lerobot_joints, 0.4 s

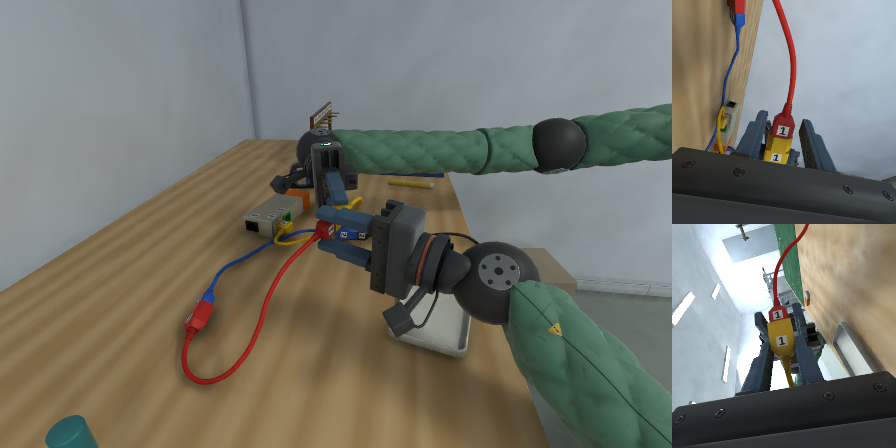R joints 77 -1 -61 34 140 -88 7, 965 203 139, -46 88 -13, 1 -14 -99, 27. L joints 40 39 -34 104 -1 -32 147, 968 253 133, 98 -21 6, -3 14 99, 40. Torso joints 515. Camera 837 643 351, 26 -85 -46, -96 -29 -1
{"right_j1.pos": 76.8, "right_j2.pos": -0.6, "right_j3.pos": -60.6, "right_j4.pos": 34.0, "right_j5.pos": 140.3, "right_j6.pos": -88.1, "right_j7.pos": 7.2, "right_grip.pos": 25, "left_j1.pos": 39.8, "left_j2.pos": 38.6, "left_j3.pos": -34.0, "left_j4.pos": 104.1, "left_j5.pos": -1.0, "left_j6.pos": -32.4, "left_j7.pos": 147.3, "left_grip.pos": 36, "t1.pos": 515.0}

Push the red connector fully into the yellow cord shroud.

{"right_j1.pos": 77.3, "right_j2.pos": -1.0, "right_j3.pos": -61.3, "right_j4.pos": 33.5, "right_j5.pos": 137.8, "right_j6.pos": -88.7, "right_j7.pos": 1.8, "right_grip.pos": 0, "left_j1.pos": 43.2, "left_j2.pos": 44.4, "left_j3.pos": -38.6, "left_j4.pos": 108.8, "left_j5.pos": 9.2, "left_j6.pos": -41.0, "left_j7.pos": 145.9, "left_grip.pos": 36, "t1.pos": 514.9}
